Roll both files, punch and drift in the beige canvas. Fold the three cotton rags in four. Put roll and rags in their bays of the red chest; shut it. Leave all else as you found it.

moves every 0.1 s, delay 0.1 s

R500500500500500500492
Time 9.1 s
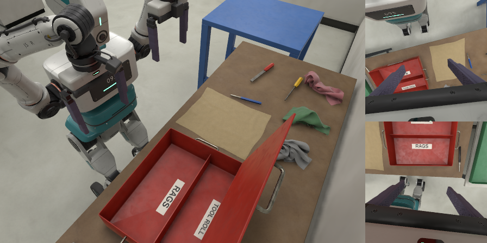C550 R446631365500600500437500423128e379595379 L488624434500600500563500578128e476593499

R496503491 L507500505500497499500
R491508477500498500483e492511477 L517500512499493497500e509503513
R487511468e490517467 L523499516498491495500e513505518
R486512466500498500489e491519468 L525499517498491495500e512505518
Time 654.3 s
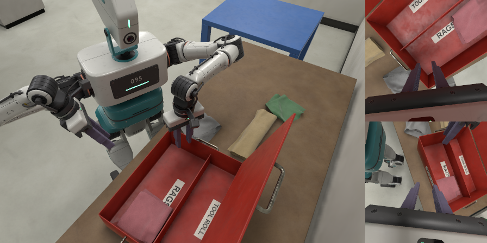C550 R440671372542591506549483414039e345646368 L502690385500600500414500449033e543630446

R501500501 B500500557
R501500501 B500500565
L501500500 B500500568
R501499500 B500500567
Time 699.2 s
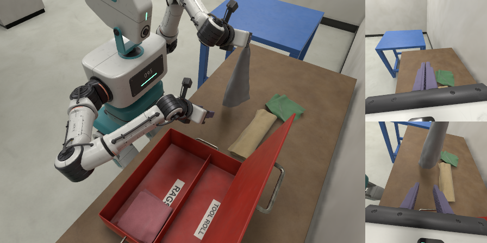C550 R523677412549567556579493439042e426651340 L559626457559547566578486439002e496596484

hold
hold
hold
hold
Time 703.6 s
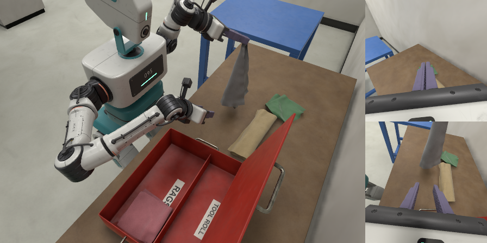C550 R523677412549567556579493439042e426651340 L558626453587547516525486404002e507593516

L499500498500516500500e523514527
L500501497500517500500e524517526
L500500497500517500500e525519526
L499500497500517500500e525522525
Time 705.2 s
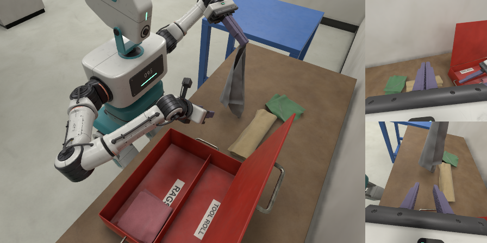C550 R523677412549567556579493439042e426651340 L556627448555547431427486433002e534632557

L499501498500516500500
L499500497500516500500
L499500497500517500500
L499500498499516500500
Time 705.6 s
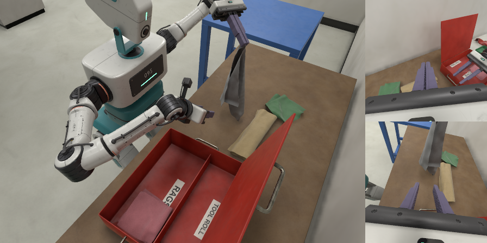C550 R523677412549567556579493439042e426651340 L555627448539547421414486450002e535640561

L499500498499515500500
L499499497500514500500e501503500
L499500497500513500500
L499500498500510500500
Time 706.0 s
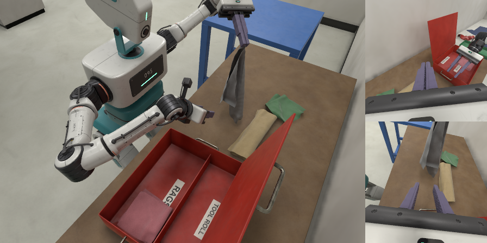C550 R523677412549567556579493439042e426651340 L555626446517547413405486474002e536644562

L500500500500507500500e505504496
L498500498500506499500e511509490
L498501497501506499500e517516484
L500501499501506500500e521522478
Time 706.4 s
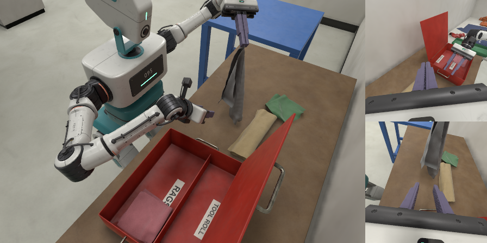C550 R523677412549567556579493439042e426651340 L554626446508546412402486484002e538646559

L501500499500506501500e523526472
L500499499500506500500e523526466
L500499499500506500500e522526460
L500499499500507500500e522528448
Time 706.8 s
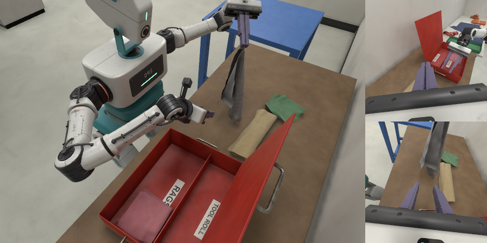C550 R523677412549567556579493439042e426651340 L554626445499547412401487494002e548656547

Re500501500 L500500499500508500500e520530429
L500500499500507500500e513525427
L500501498500505501500e505513438
L499501499e501504459
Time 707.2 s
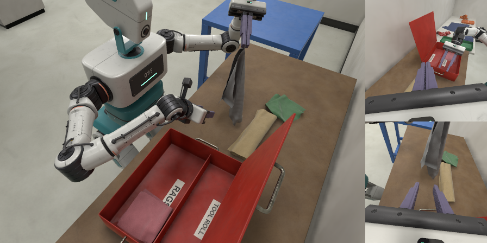C550 R523677412549567556579493439042e426651340 L555626445489546412401486505002e556669520

Re499499500 L499501500501501501500e500500477
L499499501501501500500e499499490
hold
hold
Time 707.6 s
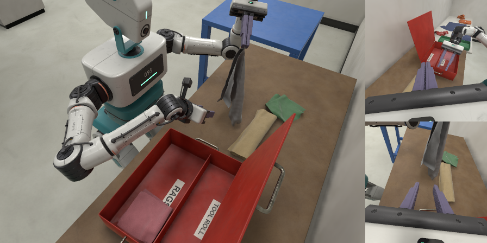C550 R523677412549567556579493439042e426650340 L554627445487547412401485507002e556670508

hold
hold
hold
hold
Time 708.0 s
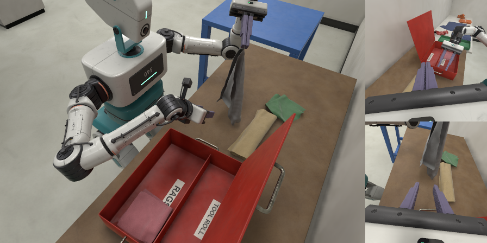C550 R523677412549567556579493439042e426650340 L554627445487547413401485507002e556670508

L499499499
hold
hold
hold
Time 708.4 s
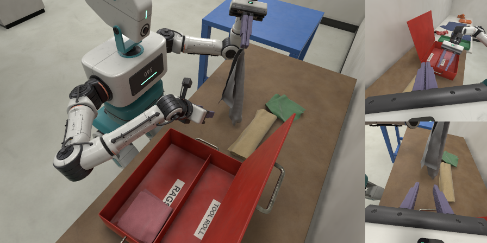C550 R523677412549567556579493439042e426650340 L554627445487547413401485506002e556670508

hold
hold
hold
hold
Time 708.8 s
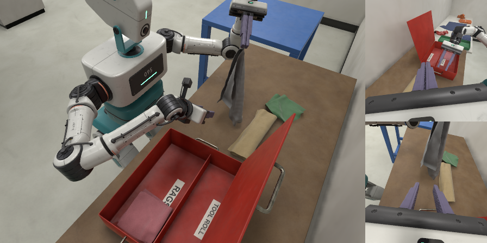C550 R523677412549567556579493439042e426650340 L554627445487547413401485507002e556670508

hold
hold
hold
hold
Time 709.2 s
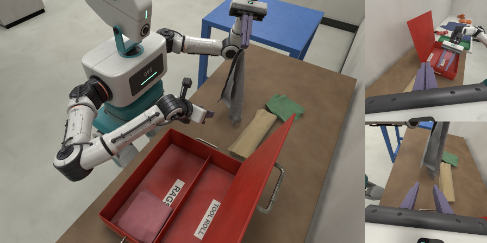C550 R523677412549567556579493439042e426650340 L554627445487547413401485507002e556670508

hold
hold
hold
hold
R502499505504501498500 L500496500
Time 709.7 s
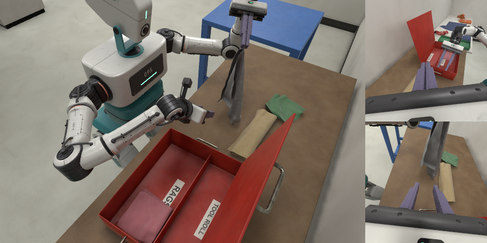C550 R523677412549567556579493439042e426650340 L554627445487547413401485507002e556670508

R505499511507501496497 L500493500e501492507
R506499515508500495500 L500491500e501491509
R507499518508500495500 L500490501e501490508
R507499518508500496500e505509500 L500489500e500490505
